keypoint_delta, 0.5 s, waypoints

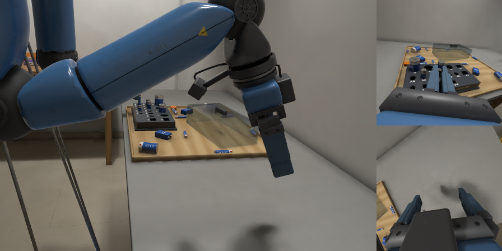R 152 183 446, 41 91 8, -7 12 -99, 94. L -168 257 1060, 98 13 -12, -12 1 -99, 9. Base. Camera 1121, 2 32 95, 100 -7 0

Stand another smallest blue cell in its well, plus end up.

R500500500 L500504501500500508498500490 B500500500
